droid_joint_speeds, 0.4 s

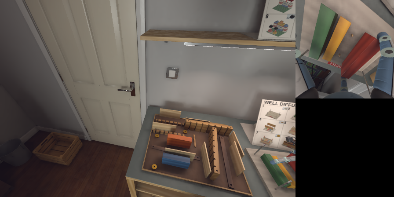R joints 42 52 63 4 61 42, 476 -431 942, 0 0 -100, 8 -100 0, 142, tips 0 -111 127, 80 42 142, -82 43 141. Torso joints 307. Base. Camera 55 229 1574, 78 18 -60, 22 -98 0

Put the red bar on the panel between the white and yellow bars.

[0.00, 0.05, -0.01, 0.00, -0.04, 0.00, 0.00, 0.000, 0.000, 0.000, 0.000, 0.000, 0.000, 0.000, 0.000, 0.000, 0.000, 0.000, 0.000, 0.000]
